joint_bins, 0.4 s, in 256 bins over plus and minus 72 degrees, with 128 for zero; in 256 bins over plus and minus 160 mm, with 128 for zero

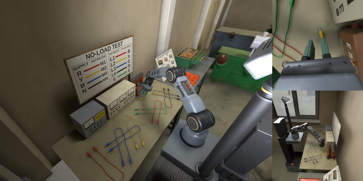R joints 28 54 73 24 61 -118, 576 -197 79, 9 36 -93, 97 -23 0, 22. Torso joints 509. Base. Camera 67 616 872, 47 -63 -62, -79 -61 2

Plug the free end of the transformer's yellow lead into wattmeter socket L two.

128 130 127 127 128 126 59 128 128 128 128
